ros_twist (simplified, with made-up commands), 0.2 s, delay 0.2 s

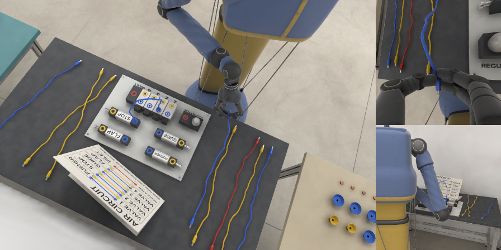R 405 -85 92, 40 17 -90, -34 -89 -32, 2, tips 0 -14 157, 15 5 161, -15 15 161. Base. Camera 882 -366 1251, -33 7 -94, -8 99 10

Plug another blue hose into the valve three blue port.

twist: {linear: {x: -0.013, y: -0.012, z: 0.016}, angular: {x: 0.03, y: -0.13, z: 0.04}}
gripper: {position: 0.000}
thumb: {thumb_x: 0.000, thumb_y: 0.000, thumb_z: 0.000}
index: {index_x: 0.000, index_y: 0.000, index_z: 0.000}
middle: {middle_x: 0.000, middle_y: 0.000, middle_z: 0.000}
cmd_vel: {linear: {x: 0.000, y: 0.000}, angular: {z: 0.00}}
